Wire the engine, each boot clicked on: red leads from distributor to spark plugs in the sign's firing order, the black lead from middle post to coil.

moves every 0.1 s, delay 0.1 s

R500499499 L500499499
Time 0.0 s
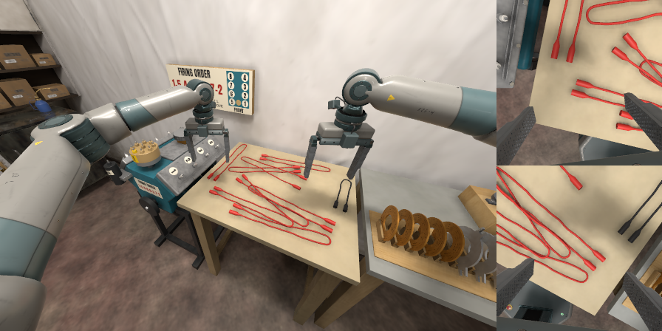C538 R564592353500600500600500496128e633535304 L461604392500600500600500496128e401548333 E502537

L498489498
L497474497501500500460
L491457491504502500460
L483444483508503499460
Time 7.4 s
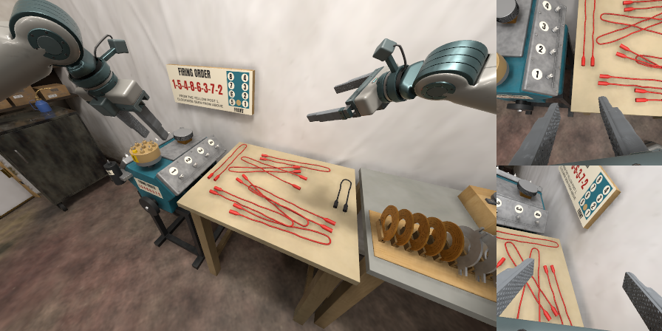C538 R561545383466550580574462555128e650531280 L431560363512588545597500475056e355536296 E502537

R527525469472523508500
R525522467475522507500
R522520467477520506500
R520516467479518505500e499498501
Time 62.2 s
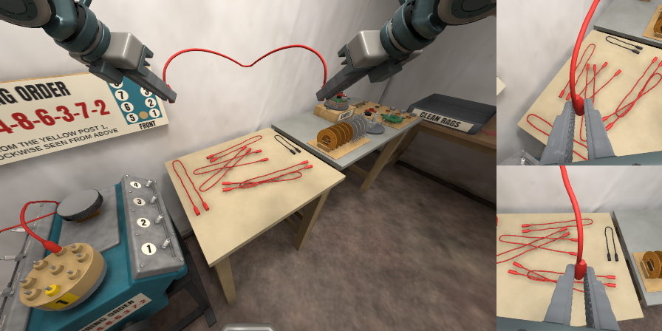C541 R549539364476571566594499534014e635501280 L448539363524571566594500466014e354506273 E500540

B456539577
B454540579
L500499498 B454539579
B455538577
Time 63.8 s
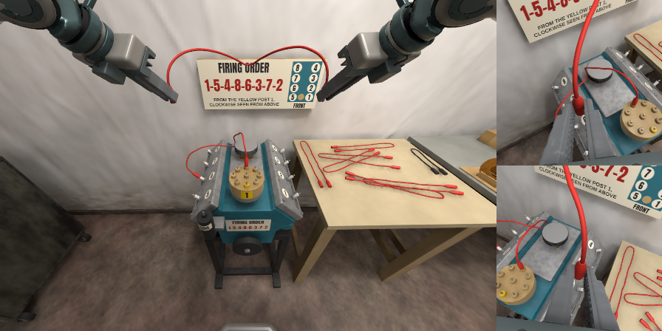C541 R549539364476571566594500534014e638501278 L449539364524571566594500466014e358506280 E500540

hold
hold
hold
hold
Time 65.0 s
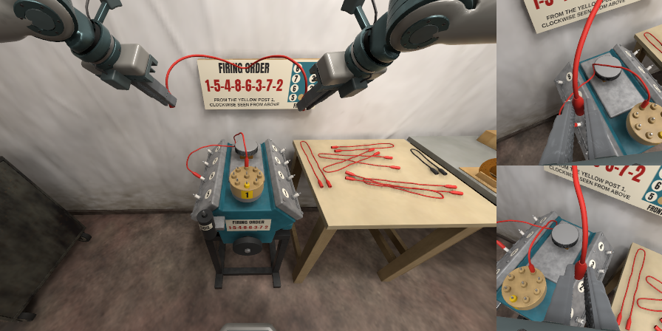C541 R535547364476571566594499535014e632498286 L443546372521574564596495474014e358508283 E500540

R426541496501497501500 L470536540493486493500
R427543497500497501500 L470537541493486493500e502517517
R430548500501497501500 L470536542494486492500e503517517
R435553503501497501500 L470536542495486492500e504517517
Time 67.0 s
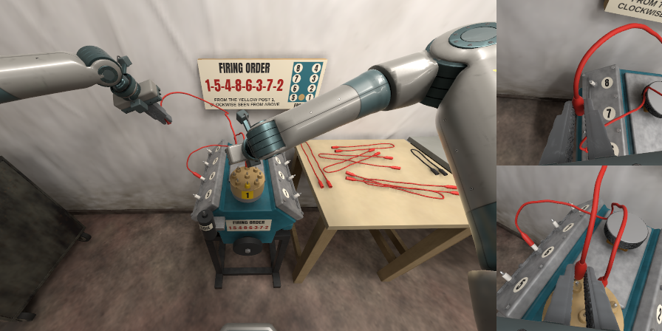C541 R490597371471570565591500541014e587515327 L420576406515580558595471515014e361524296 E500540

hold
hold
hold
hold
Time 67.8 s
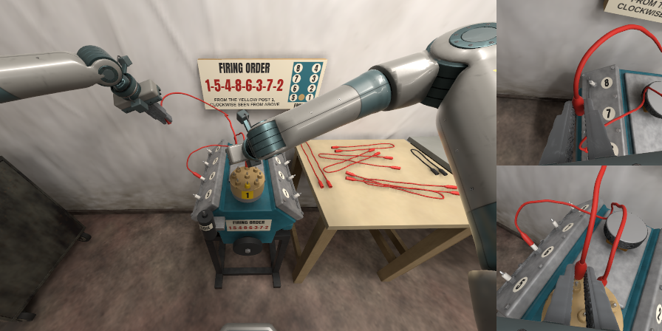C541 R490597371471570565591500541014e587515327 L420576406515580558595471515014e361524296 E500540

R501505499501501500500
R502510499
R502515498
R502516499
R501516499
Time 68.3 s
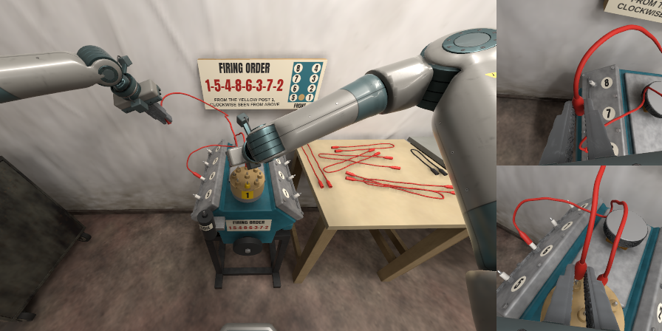C541 R490600371472570566592499540014e587518328 L420576406515580558595471515014e361524296 E500540

R501515499
R501515499500500500500e496509504
R501515498499500500500e496509504
R502520498497500499500
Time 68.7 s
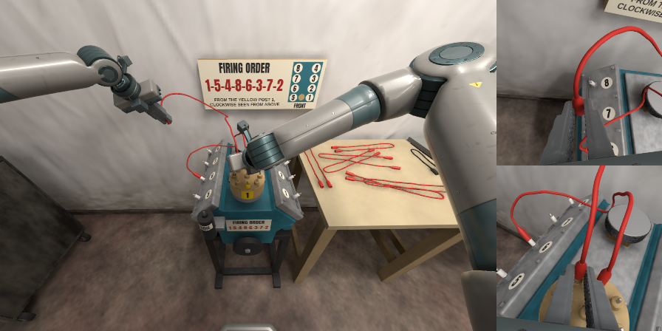C541 R490604372471569566592499540014e586521330 L420576406515580558595471515014e361524296 E500540

R502524498495500498500 L501500501
R502523499
R502523499
R502514499
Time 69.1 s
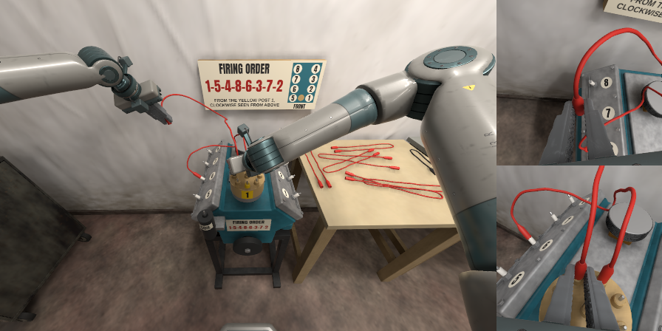C541 R490607372471569566592500540014e586523331 L420576406515580558595471515014e361524298 E500540

R502506500498500499500
R501502500499500499500
R501498501500500500500
hold
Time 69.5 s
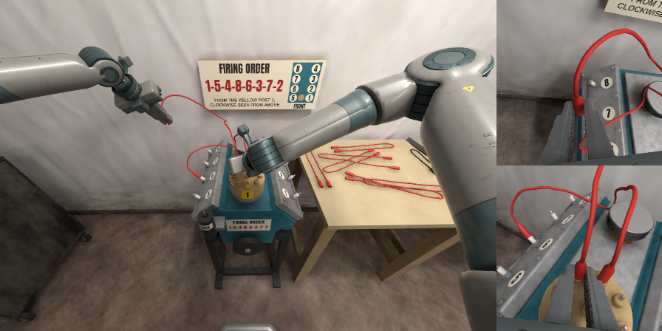C541 R490606371472570566592499540014e586523330 L420576406515580558595471515014e361524297 E500540

R501497501
hold
hold
hold
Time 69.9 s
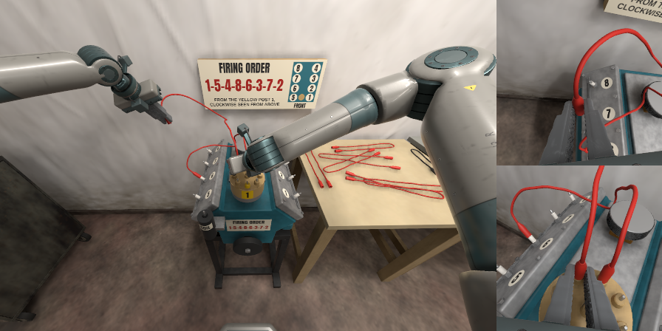C541 R490606371472570565592500540014e586523330 L420576406515580558595471515014e361524296 E500540

R501499499500500500500
hold
hold
hold
R501499499500500500511
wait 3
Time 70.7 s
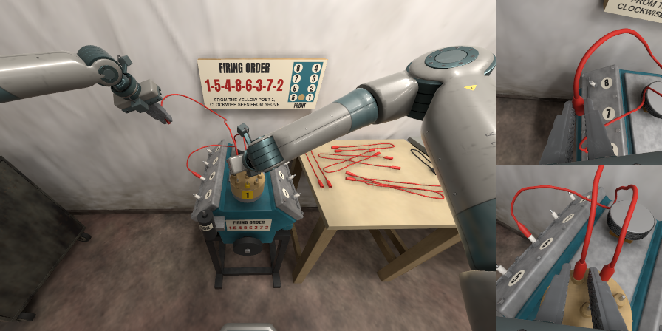C541 R490606371472570565592500540025e586522330 L420576406515580558595471515014e361524296 E500540

R502495496501500500500 L501501501500499499500
R506486489 L502506506500497498500
R510472480 L503512512499495495500
R514457471e514467482 L504517518498493493500
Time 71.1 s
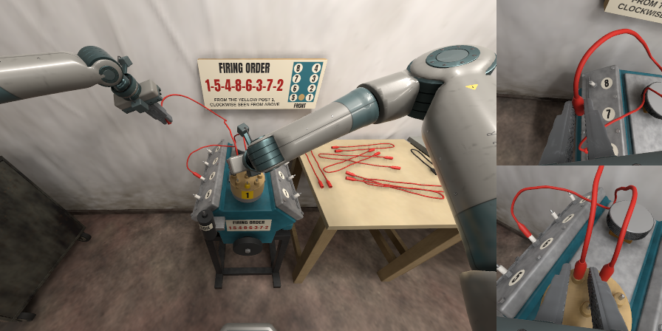C541 R491604370472570566592499540025e588520329 L420577407515580558594470516014e362524297 E500540

R516444465e517455474 L505522524498490491500
R516431464500501500500e519446467 L506528530498488489500
R519424467e524444460 L507533535498486487500
R526422472498502500500e533447453 L508536538499485486500
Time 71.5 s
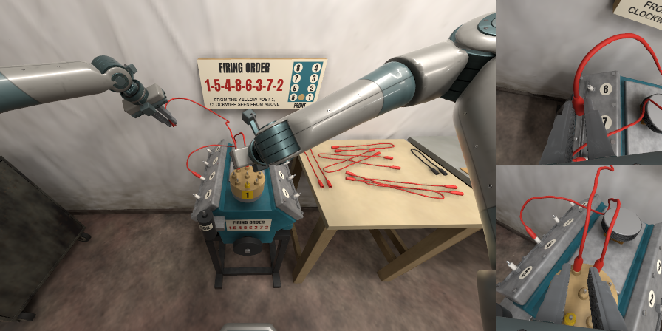C541 R495587360472570566592499540025e593505319 L421584415517580557588462527014e366529304 E500540

R538427479497502499500e544456449 L508539540500484485500
R556439487494504498500e557472447 L510540539501484486500
R571454494493505497500e566489449 L511542538501485487500
R582470501491506497500e569505452 L512543536502487489500
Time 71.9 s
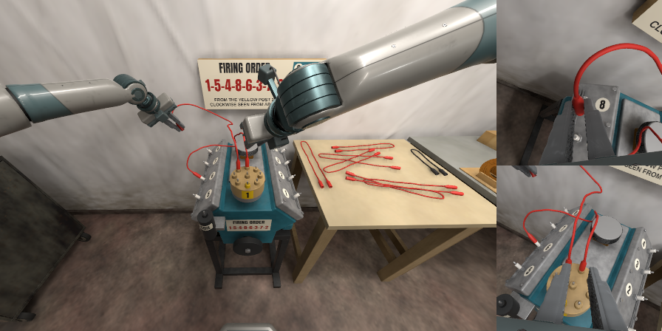C541 R508566354475572565593499537025e609493303 L424597427520578560576449541014e373537312 E500540

R588481505490506497500e568516455 L513545533502489490500
R590487507490507497500e563523459 L514547530502491492500
R591489508490507497500e558526460 L515546526502493494500
R591491508490508497500e551527463 L515544522502495496500
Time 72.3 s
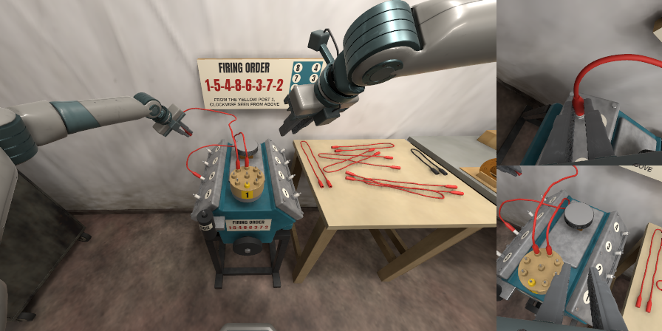C541 R534559356481579558595500531025e630499289 L427611438521575563564441549014e380546319 E500540

R588491508490507497500e543526466 L514540517501496497500
R580493506491507497500e534524472 L512535513
R569493505492506498500e525520478 L511530510
R555494504493505498500e518515484 L509525508
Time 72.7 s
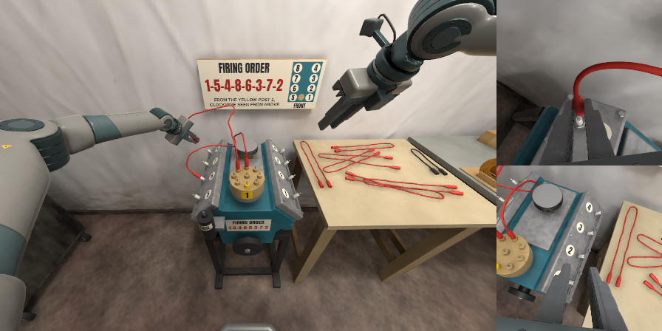C541 R561557359487585551597501524025e642507278 L431624444521574564561439551014e386554324 E500540

R541495503 L507519506
R525497502497502498500 L504512503
hold
hold
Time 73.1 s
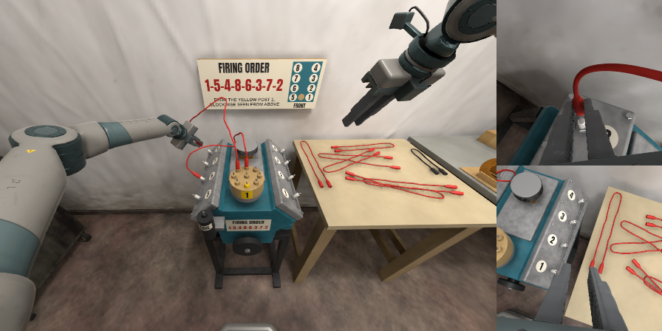C541 R573555360490588546598501521025e646510275 L433630446521574564560439551014e389557326 E500540

hold
hold
hold
hold
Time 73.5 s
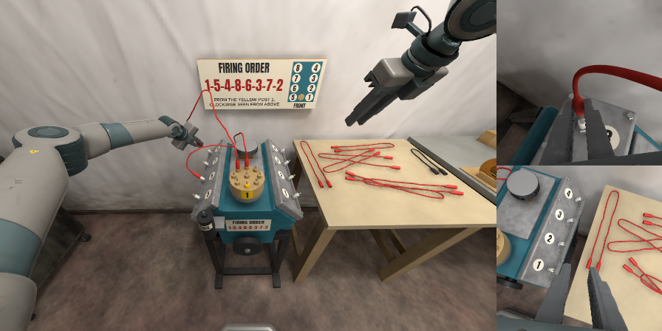C541 R574555360490588546598500521025e646510275 L434631446520574564560439551014e389557326 E500540

R499499499 L499498498
hold
R498499498 L498498498
hold
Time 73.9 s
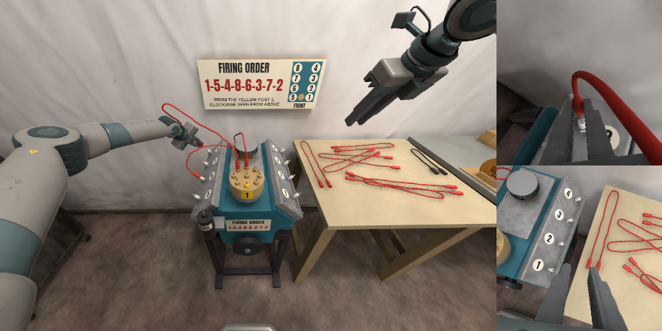C541 R574555360491588546598500521025e646510276 L433631446520574564560439551014e389557326 E500540

hold
hold
hold
R500499499
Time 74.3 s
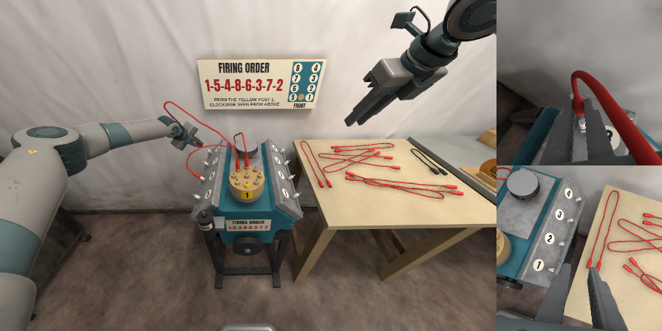C541 R574555360491588546598500521025e646509276 L433631446520574564560439551014e389557326 E500540

hold
hold
L505503498
L509507497
L512511497
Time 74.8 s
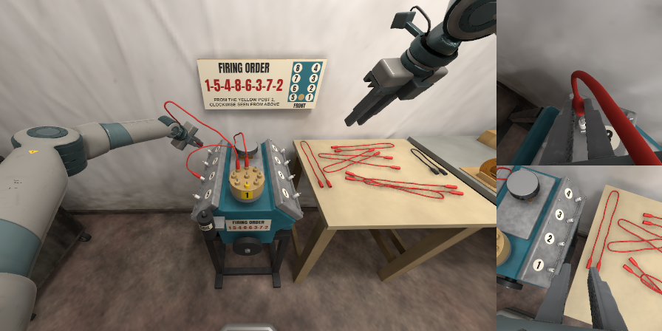C541 R574555360491588546598500521025e646510276 L434631446521574564560439551014e390557326 E500540

L512511497
L512511498
L512510498
L512510498500500499500
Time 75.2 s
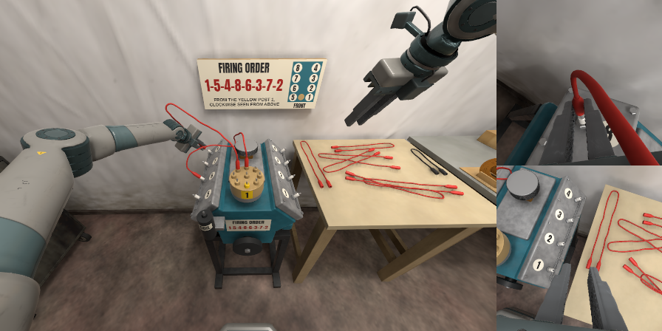C541 R574555360491588546598500520025e646510276 L438635445520574564560439551014e392559327 E500540

L512510498499501499500
L514512497498502498500
L515514498497503498500
L516515497
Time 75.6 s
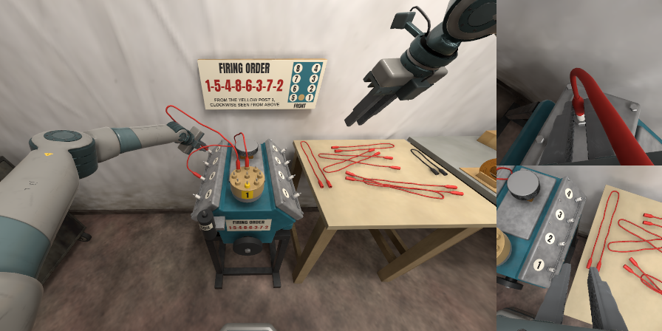C541 R574555360491588546598500521025e646510276 L440637446521574564560438551014e394561329 E500540

hold
L509508497499501499500e506504502
L503503498500500500500e504499503
L499500498
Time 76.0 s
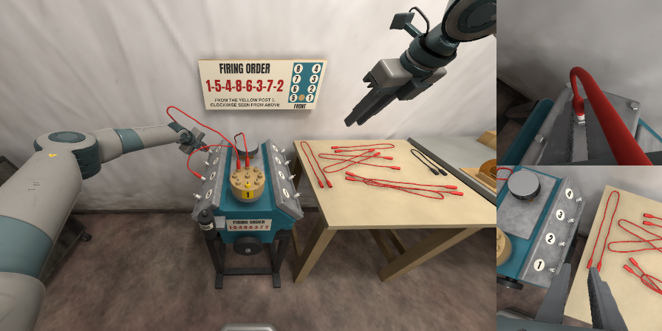C541 R574555360491588546598500521025e646510277 L441637447522574564560438551014e395562329 E500540

L498498498500500501500
L498498499
hold
hold
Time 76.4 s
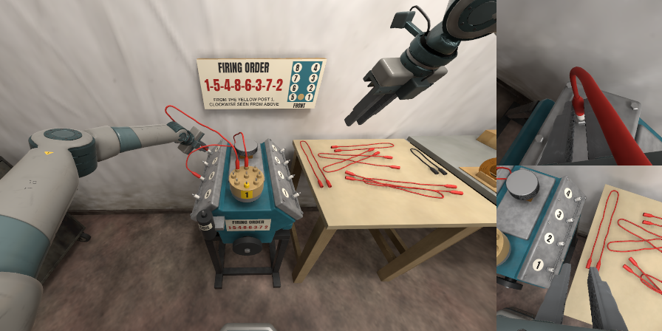C541 R574555360490588546598500521025e645509276 L440637446521574564560439551014e393559328 E500540

hold
hold
L499498499501499500511
hold
hold
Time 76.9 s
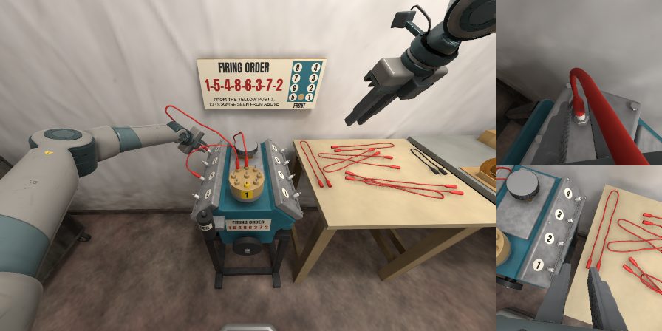C541 R574555360491588546598500521025e645509276 L440637446521574564560439551025e393559328 E500540

L500498498500500500500
L499493494
L496483486
L493469477
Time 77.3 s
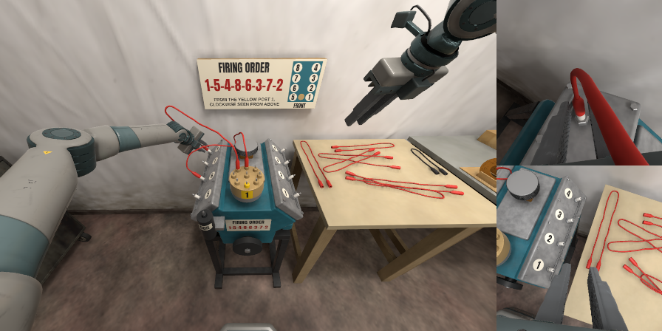C541 R574555360490588546598500521025e645509275 L439635444521574564560439551025e392558327 E500540

L489454468
L489439464e465459477
L489428464e467454475
L490422464499502501500e471452474
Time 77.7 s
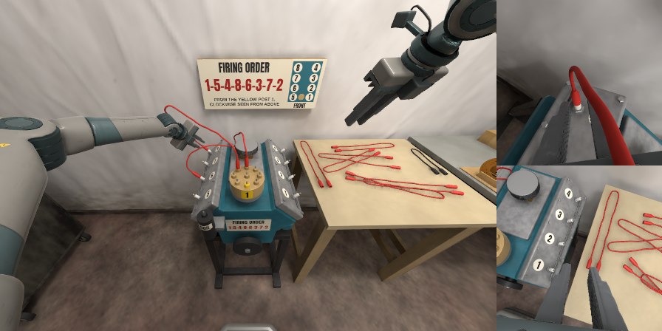C541 R574555360490588546598500521025e646510276 L436619435520573565560438551025e381546320 E500540

L491420462498504502500
L492423455496509505500
L493428446494515509500
L492435436492520513500e477463468
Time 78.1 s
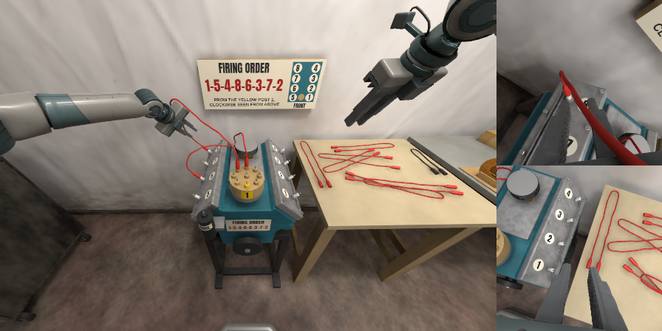C541 R574556360490588546598500521025e646510276 L433596423521576561566443548025e371533311 E500540

L492441428492525517500e479464467
R500498498500500500531 L492441422494528519531e479465465
L493432415497531520500e477465460
L493421410502532519500
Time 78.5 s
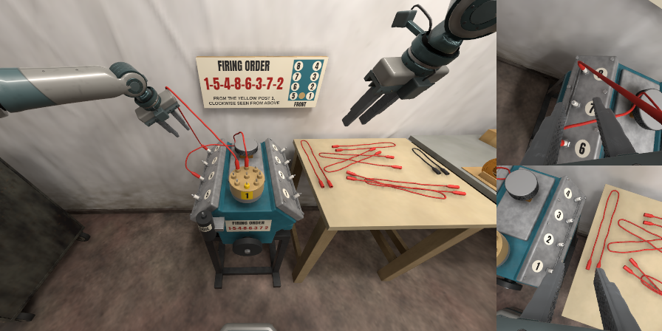C541 R574556359491589545598500521056e646509271 L430588399516589543588468535056e367522299 E500540

L495413408507533517500
L504495501504496496500e505508509 B500500500
hold
L502572559494481490500
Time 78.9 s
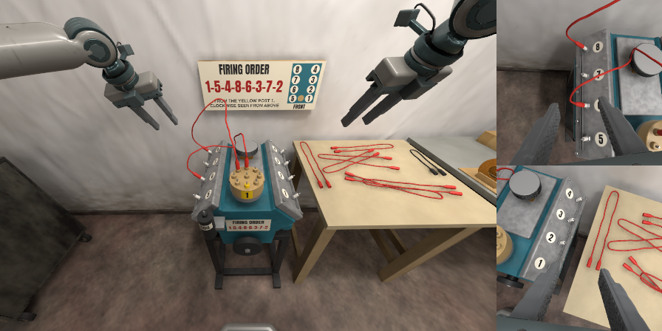C540 R574553360490587548598500521056e646510280 L429577393513589543594475524056e365519303 E500540

hold
hold
hold
hold
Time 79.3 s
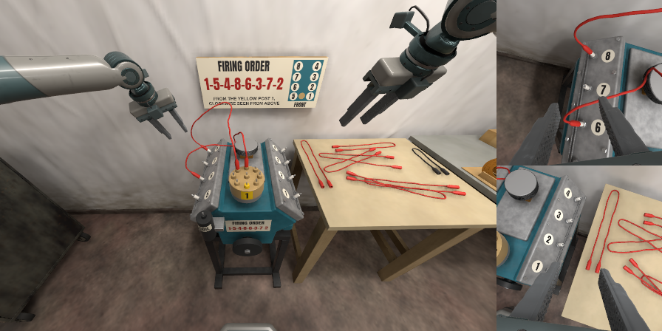C541 R574555360490588546598500521056e646509275 L430586397514590541591472532056e367521301 E500540

hold
hold
hold
hold
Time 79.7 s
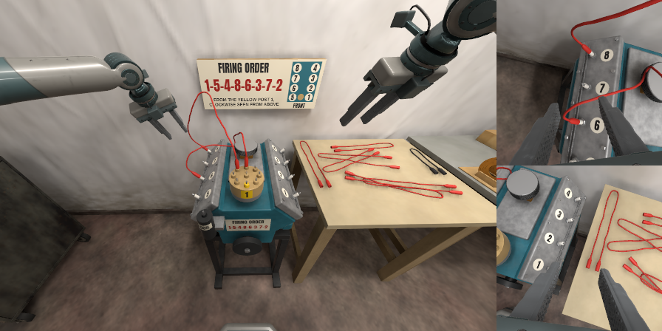C541 R574555360490588546598500521056e645509276 L430586398514590541590472532056e368522303 E500540

hold
hold
hold
hold
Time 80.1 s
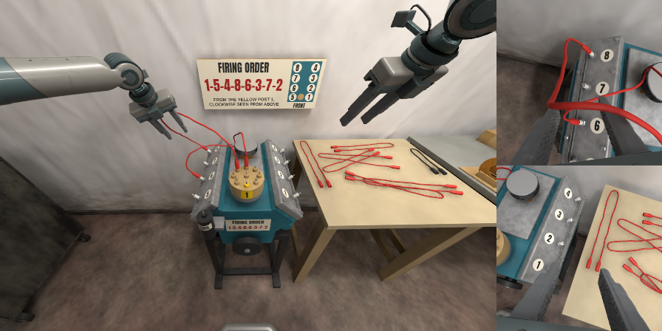C541 R574555360490588546598500521056e645509276 L430586398514590541590471532056e367522303 E500540

hold
hold
L498493491501503502500
L497486482501507504500
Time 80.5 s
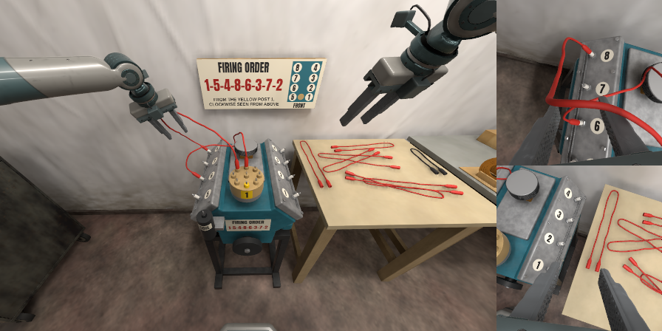C541 R574555360490588546598500521056e645509276 L430586397514590541591472531056e367522303 E500540

L496478471501511507500
L496472463502514508500
L495467457502517510500e485486475
R500499499 L495464454503518510500e484485472
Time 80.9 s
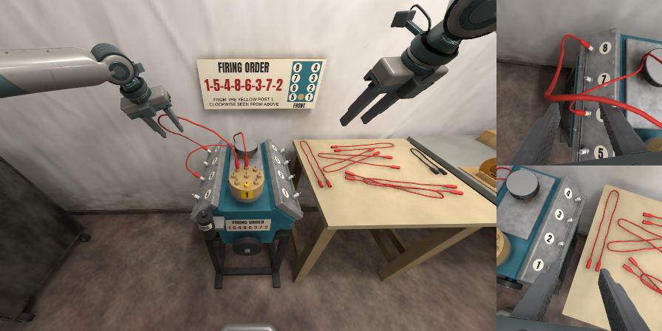C541 R574555360490588546598500521056e645509276 L428579388512590542596479518056e363519296 E500540

L495462452504519511500e484485470
L495463452504519511500e484488470
L494464454505518510500e484491470
L495466457504517509500
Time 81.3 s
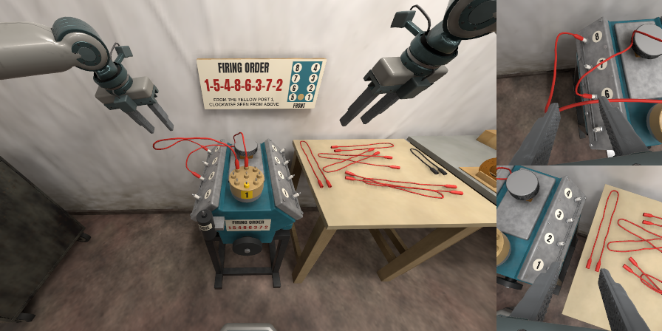C541 R574555360490588546598500521056e645509276 L427567374510589544599490498056e357514286 E500540

L496471462504515507500
L497476469503512506500
L498484479502508504500
hold
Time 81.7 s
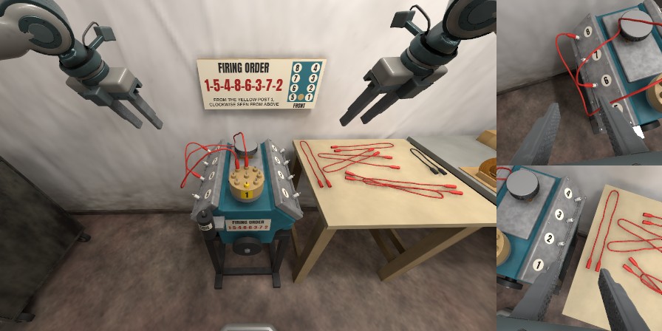C541 R574555360490588546598500521056e645509276 L426559364511588546599497483056e354514279 E500540

hold
hold
hold
hold
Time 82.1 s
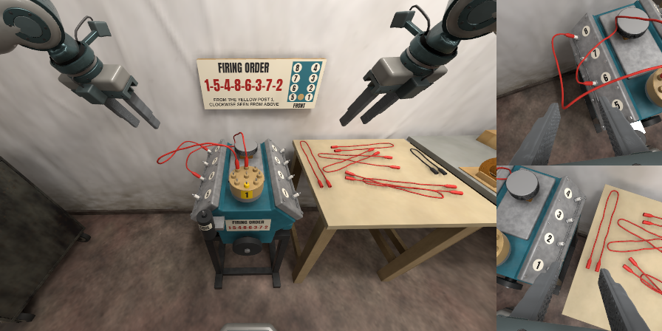C541 R574555360490588546598500521056e645509276 L426559363511588546598498482056e353513279 E500540

hold
hold
hold
hold
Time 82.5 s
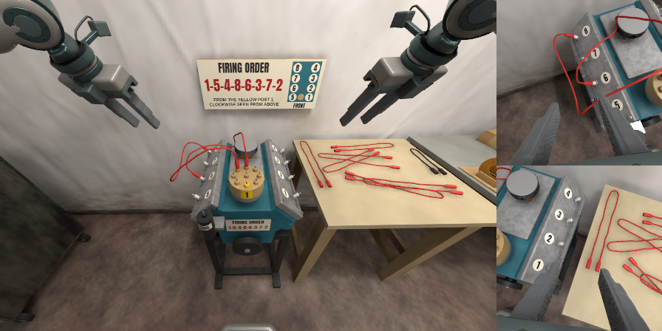C541 R574555360490588546598500521056e645509276 L426558363511588546598498482056e353513279 E500540

hold
hold
hold
hold
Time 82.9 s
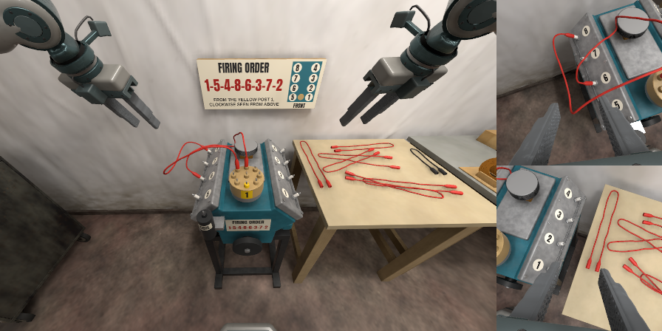C541 R574555360490588546598500521056e645509276 L426559363511588546598498482056e353513279 E500540

hold
hold
B502495500
B505487500
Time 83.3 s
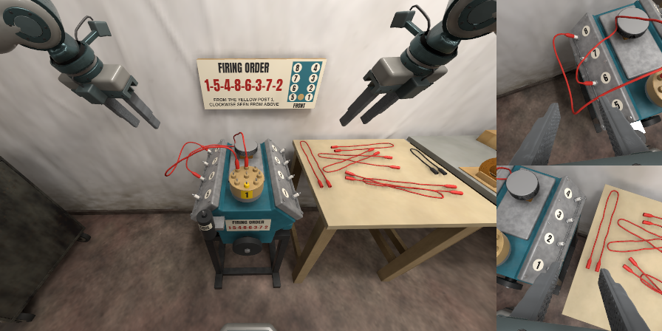C541 R574555360491588546598500521056e646509276 L426559363511588546598498482056e354513279 E500540

B508477501
B512468501
B515459501
B518452501
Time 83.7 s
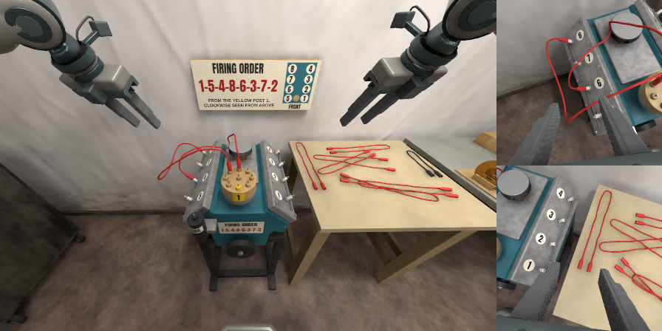C541 R574555361491588546598500520056e646510277 L426559363511588546598498482056e354513279 E500540

B520446501
B523441501
B524437502
B525434502
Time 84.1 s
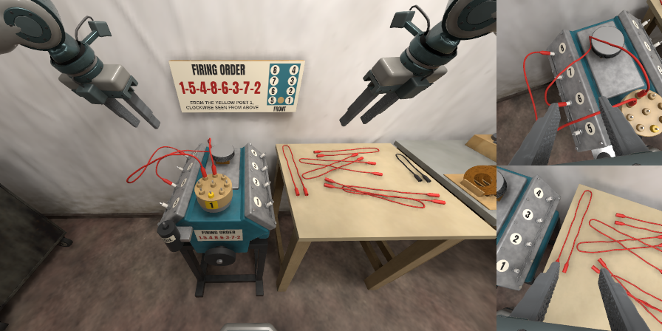C541 R574555361491588546598500521056e646509276 L426559363511588546598498482056e354513279 E500540

B525433502
B525434501
B524436501
B523439501
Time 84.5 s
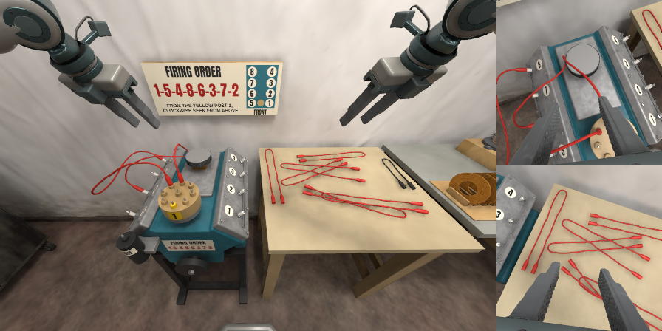C541 R574555360490588546598500521056e645509276 L426558363510588546598498482056e353513279 E500540

B521443502
B519449502
B516456501
B513464500
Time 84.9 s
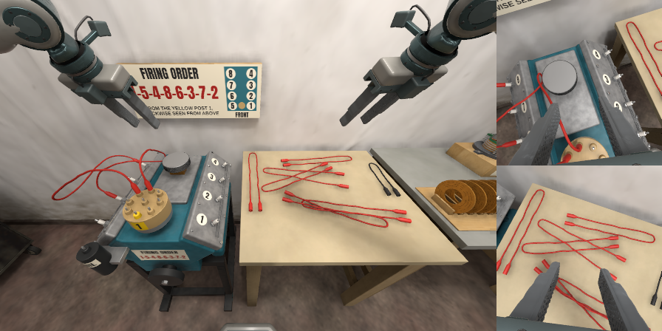C541 R574555360490588546598500521056e642509275 L425558363510588546598498482056e350513278 E500540

B510473500
B507482501
B503492501
hold
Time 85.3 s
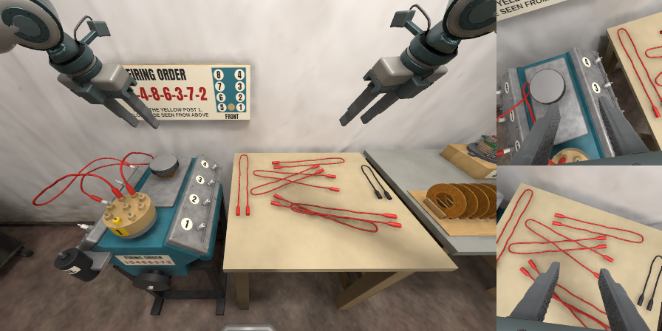C541 R573555360490588546598500521056e644509276 L425558362510588546598498482056e352513278 E500540

hold
hold
hold
hold
